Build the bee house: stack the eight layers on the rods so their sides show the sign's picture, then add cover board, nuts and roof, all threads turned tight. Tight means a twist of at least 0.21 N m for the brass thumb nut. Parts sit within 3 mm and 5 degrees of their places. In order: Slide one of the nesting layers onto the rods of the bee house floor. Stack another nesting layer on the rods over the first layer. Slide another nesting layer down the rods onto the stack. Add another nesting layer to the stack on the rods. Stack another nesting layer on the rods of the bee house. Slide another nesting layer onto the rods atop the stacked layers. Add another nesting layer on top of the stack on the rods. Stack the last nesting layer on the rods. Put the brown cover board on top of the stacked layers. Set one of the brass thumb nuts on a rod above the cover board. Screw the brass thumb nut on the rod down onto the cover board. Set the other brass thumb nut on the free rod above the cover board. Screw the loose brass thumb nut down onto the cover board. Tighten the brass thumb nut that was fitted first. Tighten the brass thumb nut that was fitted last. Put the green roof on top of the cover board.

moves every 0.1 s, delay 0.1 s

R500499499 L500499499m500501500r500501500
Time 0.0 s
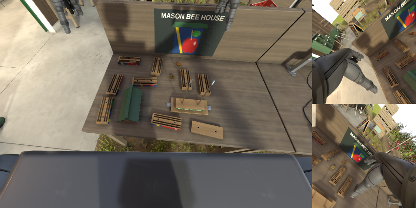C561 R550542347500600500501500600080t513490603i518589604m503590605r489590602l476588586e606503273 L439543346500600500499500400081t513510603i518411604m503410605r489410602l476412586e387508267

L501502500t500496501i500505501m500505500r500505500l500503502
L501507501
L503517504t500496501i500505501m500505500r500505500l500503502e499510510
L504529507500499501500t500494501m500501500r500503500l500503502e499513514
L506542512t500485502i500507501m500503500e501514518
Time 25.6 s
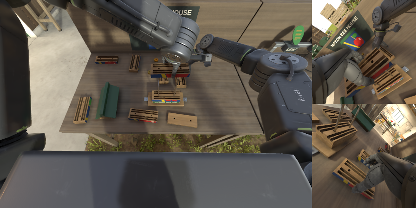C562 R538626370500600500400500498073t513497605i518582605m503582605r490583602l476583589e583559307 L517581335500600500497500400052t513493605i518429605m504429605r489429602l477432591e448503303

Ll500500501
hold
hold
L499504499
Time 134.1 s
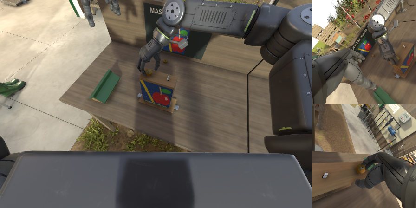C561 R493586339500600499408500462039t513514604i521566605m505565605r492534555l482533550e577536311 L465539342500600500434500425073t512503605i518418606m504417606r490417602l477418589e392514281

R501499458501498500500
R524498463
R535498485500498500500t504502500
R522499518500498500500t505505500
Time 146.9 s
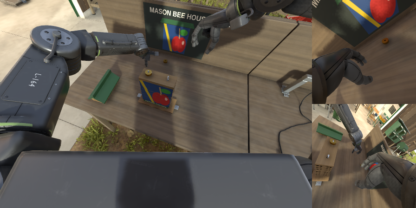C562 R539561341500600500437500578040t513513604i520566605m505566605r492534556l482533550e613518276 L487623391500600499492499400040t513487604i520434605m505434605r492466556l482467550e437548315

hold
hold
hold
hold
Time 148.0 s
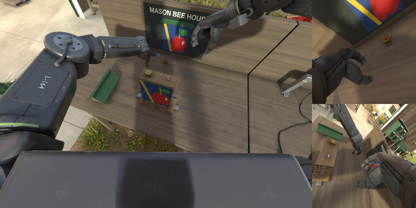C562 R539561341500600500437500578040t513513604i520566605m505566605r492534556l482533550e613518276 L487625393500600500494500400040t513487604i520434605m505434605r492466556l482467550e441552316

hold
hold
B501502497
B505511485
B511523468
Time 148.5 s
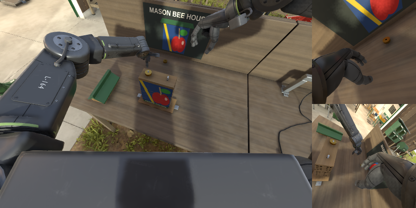C561 R539561341500600500437500578040t513513604i520566605m505566605r492534556l482533550e612517277 L487625393500600500494500400040t513487604i520434605m505434605r492466556l482467550e440552315

B518534451
R495500501 B523542440
B525547434
B525547433
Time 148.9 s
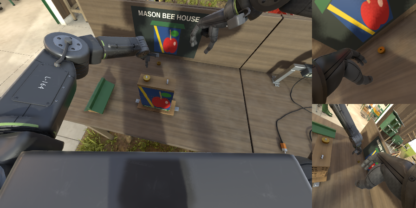C561 R538561341500600500437500578040t513513604i520566605m505566605r492534556l482533550e613517279 L486626393500600500494500400040t513487604i520434605m505434605r492466556l482467550e441552313

B523543438
B519535449
B513525464
B507513482
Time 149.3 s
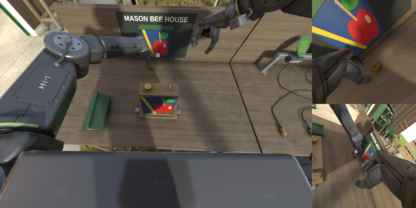C562 R539561341500600500437500578040t513513604i520566605m505566605r492534556l482533550e614518277 L487626393500600500494500400040t513487604i520434605m505434605r492466556l482467550e442552314

hold
hold
hold
hold
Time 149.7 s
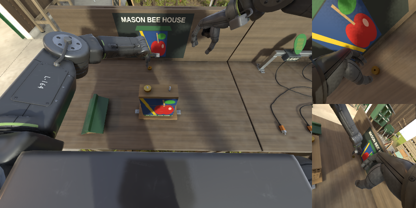C562 R539561341500600500437500578040t513513604i520566605m505566605r492534556l482533550e612518276 L487625393500600500494500400040t513487604i520434605m505434605r492466556l482467550e440552316

hold
hold
hold
hold
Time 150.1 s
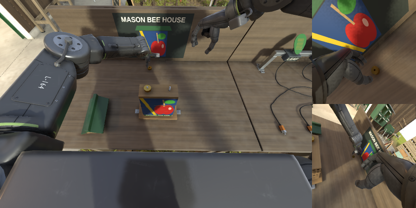C562 R539561341500600500437500578040t513513604i520566605m505566605r492534556l482533550e613518276 L487626393500600500494500400040t513487604i520434605m505434605r492466556l482467550e441552316

L502503499
L504509499
L506519499500501500500
L506525500
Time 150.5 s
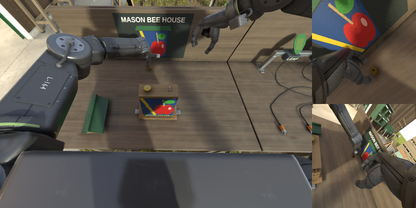C562 R539561341500600500437500578040t513513604i520566605m505566605r492534556l482533550e613518276 L488627393500600500494500400040t513487604i520434605m505434605r492466556l482467550e441553316

L504526499
L502521499
L501514498
L500507498
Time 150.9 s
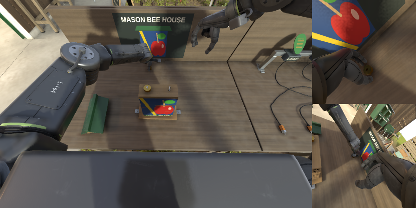C562 R539561341500600500437500578040t513513604i520566605m505566605r492534556l482533550e613518276 L489634393499600500493500400040t513487604i520434605m505434605r492466556l482467550e445559315

hold
Lt500497500i500503500m500503500
Lt500492500i500508500m500508500
Lt500488500i500512500m500512500
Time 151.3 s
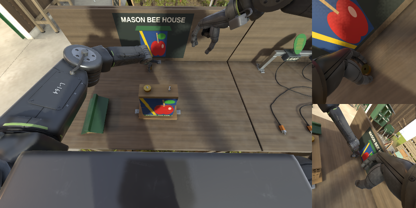C562 R539561341500600500437500578040t513513604i520566605m505566605r492534556l482533550e613518276 L489636393500600500493500400038t513486604i520436605m505436605r492466556l482467550e446560315

Lt500489500i500511500m500511500
Lt500497499i500502499m500502499r500500499l501500499
Lt501492498i499502499m500502498r500500498l501500498
Lt501486495i499504498m500504497r500500497
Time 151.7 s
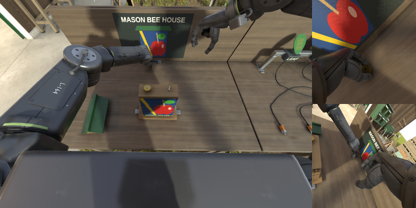C562 R539561341500600500437500578040t513513604i520566605m505566605r492534556l482533550e613518276 L489636393500600500493500400023t513479605i520444605m505444605r492466556l482467550e446560315

Lt501487496l501500498
L499498499t501487496i499507498m499507498r500500497l501500498
L499493499t501488497i499508498
L500487497r500500498l500500498
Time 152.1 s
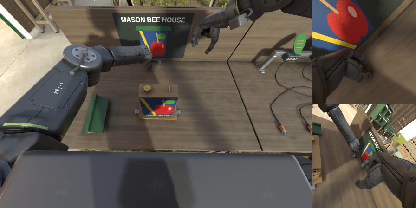C562 R539561341500600500437500578040t513513604i520566605m505566605r492534556l482533550e613518276 L489636393500600500493500400021t513476604i520443605m505443605r492466552l483467547e446560315

L502478486t500488497r500500498l500500498
L506471474e475478501
L511463460i499506499r500500498l500500498e469471500
L514458450500499499500e470466499
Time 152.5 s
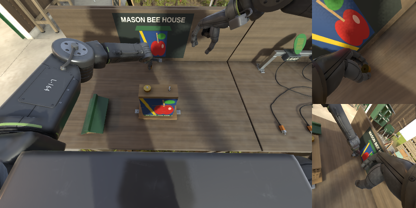C562 R539561341500600500437500578040t513513604i520566605m505566605r492534556l482533550e613518276 L490630389500600500493500400020t513477604i520445605m505444605r492467550l482467545e442556315

L516454443
L517453440500499500500r500499498l500499499
L517453439500499500500
L517453439e489464495
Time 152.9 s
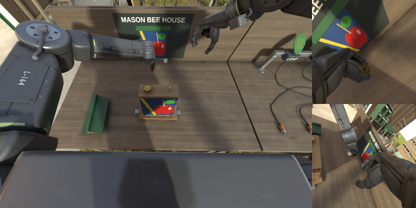C562 R539561341500600500437500578040t513513604i520566605m505566605r492534556l482533550e613518276 L496616373500600501495501400020t513477604i519444605m504444605r492466548l482467544e433545315

L516453439499499500500e495459494
L516453438e500461494
L517453438499499500500e506456492
L517454438e514446488
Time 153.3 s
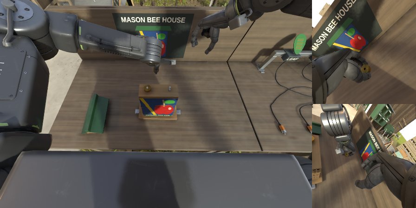C562 R539561341500600500437500578040t513513604i520566605m505566605r492534556l482533550e613518276 L501602355501600501496501400020t513477604i519444605m504444605r492466548l482466543e430533313

L517454438499499501500e523433482
L516455438499499501500e529428475
L516455438499498501500e528436473
L516458438e527443470
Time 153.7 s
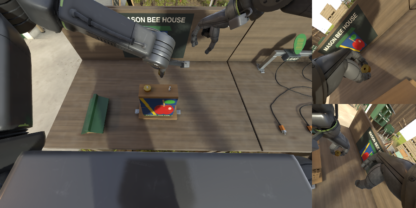C562 R539561341500600500437500578040t513513604i520566605m505566605r492534556l482533550e613518276 L506590338501600501496501400020t513477604i519444605m504444605r492466548l482466543e435515309

L515464441e526451470
L513472447499499501500e524462474
L509486461
L506499475
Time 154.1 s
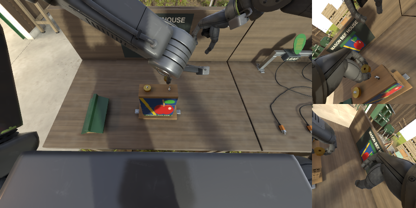C561 R539561341500600500437500578040t513513604i520566605m505566605r492534556l482533550e612518277 L512577319500600501498501400020t513477604i519444605m504444605r492466548l482466543e443499300

hold
hold
hold
L499500498
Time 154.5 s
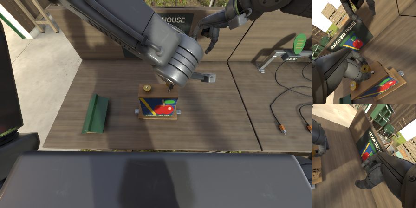C562 R539561341500600500437500578040t513513604i520566605m505566605r492534556l482533550e612518277 L513578315500600500498500400020t513477604i519444605m504444605r492466548l482466543e446497298

L499500498t499487497m501506498r500499499l500499500
hold
hold
L500502499
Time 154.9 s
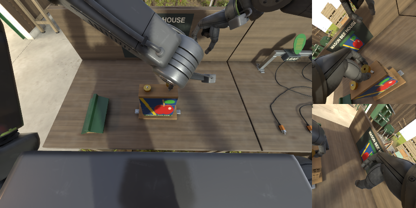C561 R539561341500600500437500578040t513513604i520566605m505566605r492534556l482533550e612518277 L513578315500600500498500400021t511477604i519444605m505444605r492465547l482466543e447497298

L501505498
L502507498
L501508498
L501507498t502487496r499499500l500499499
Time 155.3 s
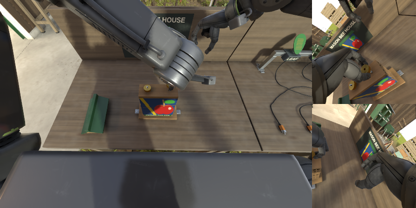C561 R539561341500600500437500578040t513513604i520566605m505566605r492534556l482533550e612518277 L513580315500600500498500400021t511477604i519445605m506444605r492465547l482465543e448497299

L500506499
hold
L499503499
hold
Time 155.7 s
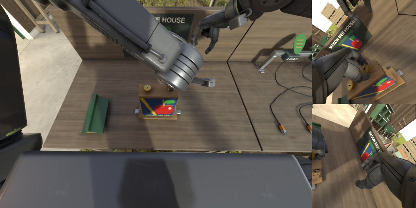C561 R539561341500600500437500578040t513513604i520566605m505566605r492534556l482533550e613518277 L514581315500600500498500400020t511477604i519445605m506444605r491464547l481464542e449498300

hold
L498501500
L498500501t503487497
L498499500
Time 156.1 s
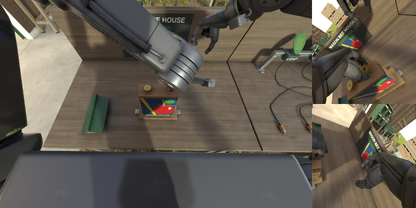C561 R539561341500600500437500578040t513513604i520566605m505566605r492534556l482533550e612518277 L514581315500600500498500400020t511477604i519445605m506444605r491464547l481464542e449498300

hold
L498500498
hold
L499500498
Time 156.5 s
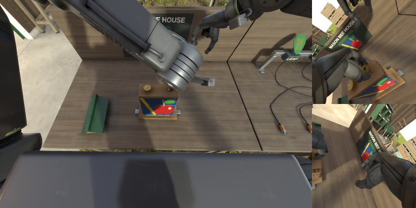C561 R539561341500600500437500578040t513513604i520566605m505566605r492534556l482533550e612518277 L514581315500600500498500400020t513477604i519445605m506444605r491464547l481464542e448498300

L500500498
L501500499
hold
L500500500
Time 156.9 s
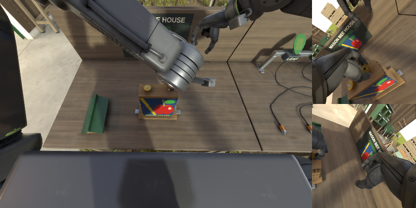C561 R539561341500600500437500578040t513513604i520566605m505566605r492534556l482533550e613518277 L514581314500600500498500400020t513477604i519444605m506444605r491464547l481464542e449498299

L499500501
L498500501
hold
L498502499
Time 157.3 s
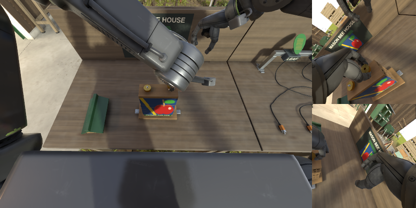C561 R539561341500600500437500578040t513513604i520566605m505566605r492534556l482533550e612518277 L514581315500600500498500400020t513477604i519444605m506444605r491464547l481464542e449498300

L498503498
hold
hold
hold
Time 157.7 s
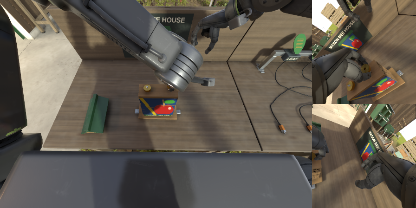C561 R539561341500600500437500578040t513513604i520566605m505566605r492534556l482533550e612518277 L514581315500600500498500400020t513477604i519444605m506444605r491464547l481464542e448498300

L498501498
L497500498
L496499498
L497500497
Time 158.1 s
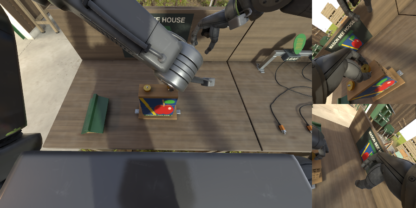C561 R539561341500600500437500578040t513513604i520566605m505566605r492534556l482533550e612518277 L513581315500600500498500400020t513477604i519444605m506444605r491464547l481464542e448498300

L498500497
L500500497
L502499497
L502499498
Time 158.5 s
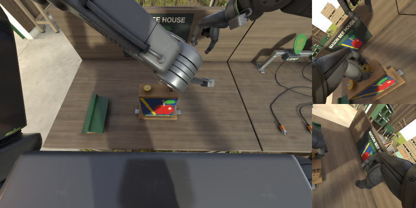C562 R539561341500600500437500578040t513513604i520566605m505566605r492534556l482533550e613518276 L513581314500600500498500400020t513476604i520444605m506443605r491464547l481464542e448498299

L501499499t500488497i500508498m499507498
L501499500
L500499501
L499499501
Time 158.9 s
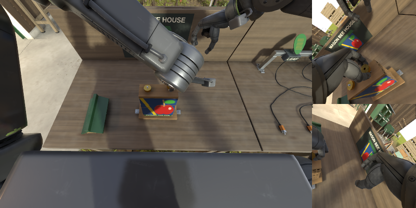C562 R539561341500600500437500578040t513513604i520566605m505566605r492534556l482533550e613518276 L514581314500600500498500400020t512476604i520445605m505443605r491464547l481464542e449498299

L497499500t503488496i499505498
L497500499
L498501498
L499502498
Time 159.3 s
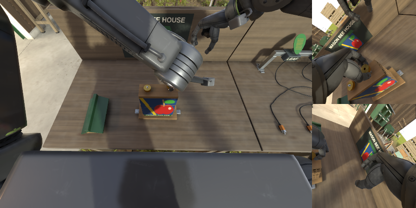C561 R539561341500600500437500578040t513513604i520566605m505566605r492534556l482533550e612518277 L513581315500600500498500400020t513477604i521445605m505444605r491464547l481464542e448498300

hold
L500501498
hold
hold
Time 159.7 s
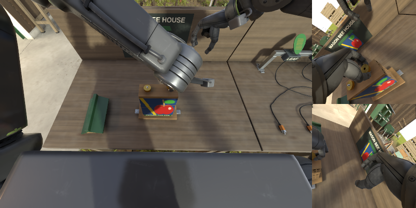C562 R539561341500600500437500578040t513513604i520566605m505566605r492534556l482533550e613518277 L513581315500600500498500400020t513476604i521445605m505443605r491464547l481464542e448499300

L499502498
L499504498
L499507498
L500508499e505502502
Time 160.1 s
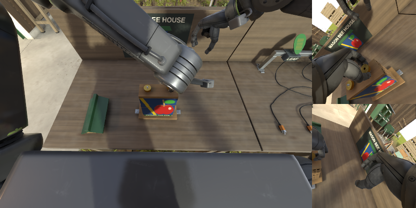C562 R539561341500600500437500578040t513513604i520566605m505566605r492534556l482533550e613518277 L513582314500600500498500400020t513476604i521445605m505443605r491464547l481464542e449499300

L500508499
L500507499500501500500
L500505498500508500500
L499503498500517500500
